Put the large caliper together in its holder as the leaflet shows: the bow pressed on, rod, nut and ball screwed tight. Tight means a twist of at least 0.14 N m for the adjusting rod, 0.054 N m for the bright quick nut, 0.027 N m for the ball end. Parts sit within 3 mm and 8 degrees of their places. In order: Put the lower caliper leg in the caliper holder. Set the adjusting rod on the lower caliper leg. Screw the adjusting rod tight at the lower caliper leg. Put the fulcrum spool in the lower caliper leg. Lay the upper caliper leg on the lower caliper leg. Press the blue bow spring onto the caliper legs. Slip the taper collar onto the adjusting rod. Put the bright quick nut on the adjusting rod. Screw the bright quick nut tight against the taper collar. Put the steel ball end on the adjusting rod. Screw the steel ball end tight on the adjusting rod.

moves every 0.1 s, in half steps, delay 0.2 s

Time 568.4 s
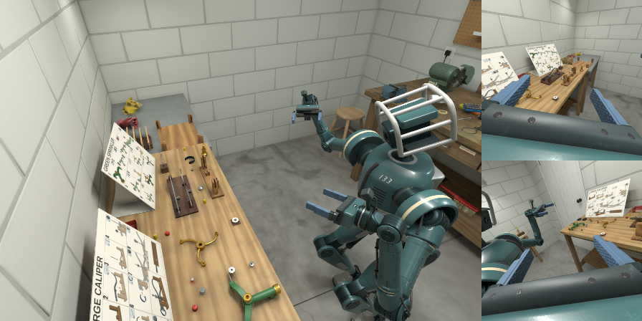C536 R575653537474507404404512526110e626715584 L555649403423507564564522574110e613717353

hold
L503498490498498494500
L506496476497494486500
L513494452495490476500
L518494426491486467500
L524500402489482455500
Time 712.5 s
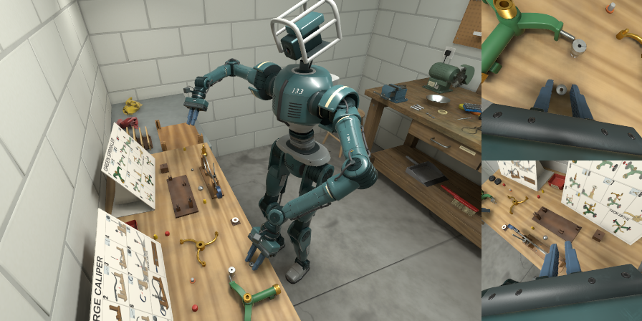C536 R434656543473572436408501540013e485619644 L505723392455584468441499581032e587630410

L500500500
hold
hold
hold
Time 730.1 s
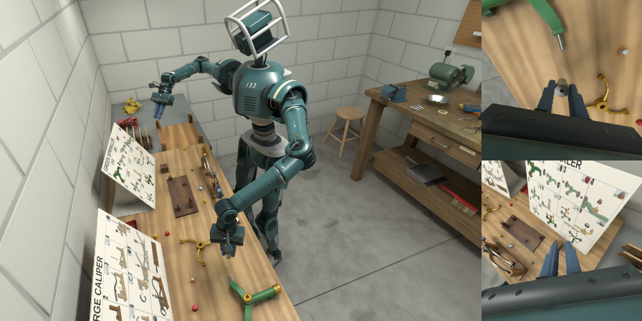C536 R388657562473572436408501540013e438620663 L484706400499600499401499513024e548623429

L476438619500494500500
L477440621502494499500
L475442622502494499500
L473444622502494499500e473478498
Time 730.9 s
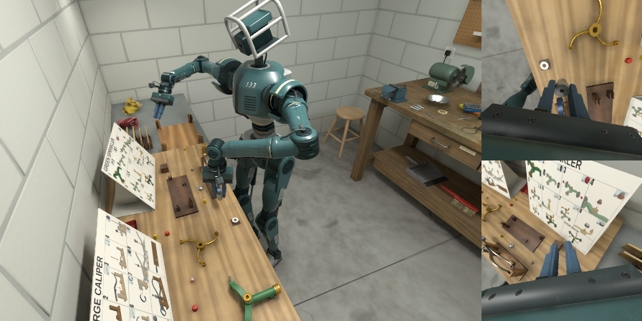C536 R388657562473572436408501540013e438619663 L474681449499600499400499504024e545614429

L475462626499492498500
L473462627500492500500
L474476629502492499500
L474484624502490499500
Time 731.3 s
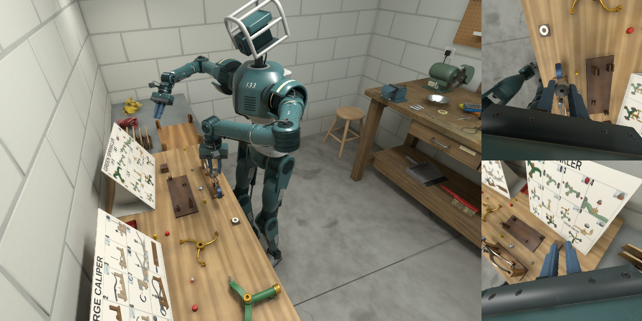C536 R388657562473572436408501540013e438620663 L468673476499600499400499499024e528608431

L476500613502490499500
L482518591501490502500
L488530561501492502500
L493534531503494501500
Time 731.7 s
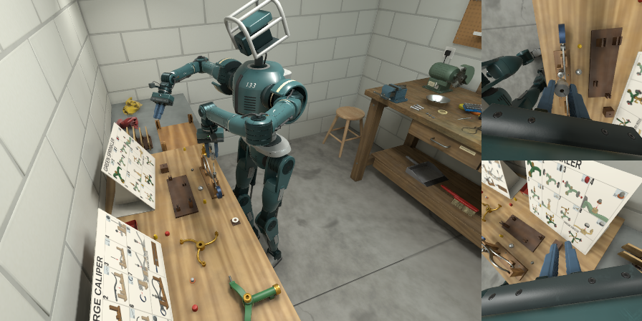C536 R387657562473572436408501540013e438620663 L464673499500600499400500492024e508608440

L496526512502496499500
L499514503
hold
hold
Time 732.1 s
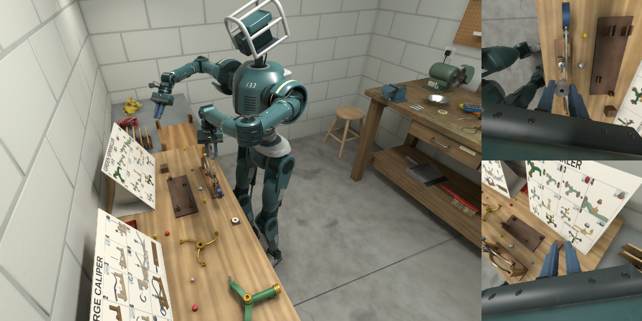C536 R388656562473572436408501540013e438620663 L463678503500600500401500489024e504611442

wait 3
L501500497
L502500493
L503502490
L504502490
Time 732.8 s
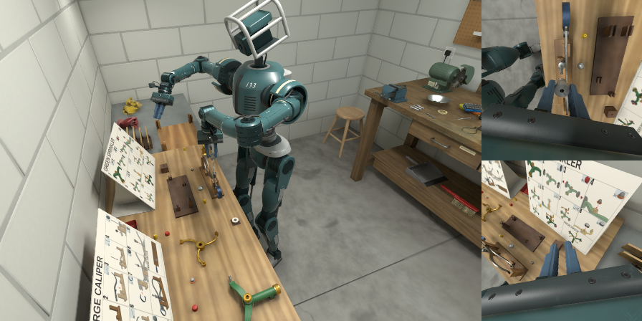C536 R388656562473572436408501540013e438620663 L463678503500600500401500489024e505611442

L504502490503500501500
L503500490
L503500490
L503502492
